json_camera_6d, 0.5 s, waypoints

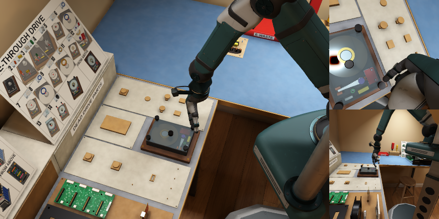R 100 54 1304, 7 96 26, -9 -25 96, 47, tips 15 4 124, 16 88 126, 7 44 74. Base. Camera 1145, 0 -62 -79
{"arm": {"position": [0.100, 0.054, 1.304], "rotation": [-0.993, 0.095, -0.070, -0.092, -0.248, 0.964], "gripper": 0.047, "thumb": [0.015, 0.004, 0.124], "index": [0.016, 0.088, 0.126], "middle": [0.007, 0.044, 0.074]}, "base": [0.000, 0.000, 0.000]}

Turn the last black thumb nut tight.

{"arm": {"position": [0.111, 0.047, 1.309], "rotation": [-0.293, 0.752, -0.590, -0.761, 0.191, 0.620], "gripper": 0.048, "thumb": [0.015, 0.003, 0.124], "index": [0.015, 0.090, 0.126], "middle": [0.007, 0.044, 0.073]}, "base": [0.000, 0.000, 0.000]}
